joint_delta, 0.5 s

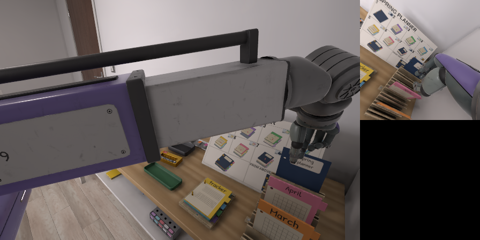R joints 18 99 144 22 -69 -37, 736 -149 286, -1 0 -100, 96 28 -1, 16, tips 15 32 122, 24 63 123, 6 63 123, -9 31 79, -18 32 70. Torso joints 693. Base. Camera 321 -305 517, 46 80 -38, 87 -49 1

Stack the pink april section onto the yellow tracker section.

R570429467707636311501t500501499i500500500m500499500r500500499l501500501 B500500500
